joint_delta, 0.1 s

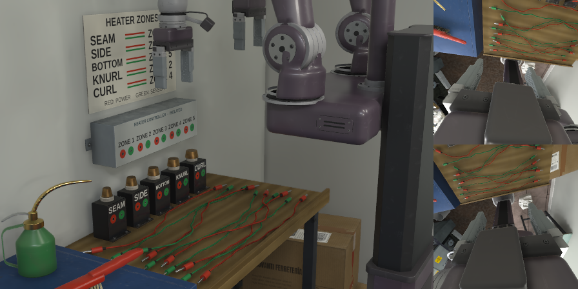R joints -16 2 -1 125 0 54 16, 325 -100 515, 1 -1 -100, 0 -100 1, 94. L joints -1 9 7 121 0 43 1, 362 196 454, 1 -1 -100, 0 -100 1, 94. Torso joints 967. Base. Camera -484 1349 680, 52 -82 -26, -85 -53 -1

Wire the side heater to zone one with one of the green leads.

R494496500504499500507500 L503495500506501498496500 B502498500
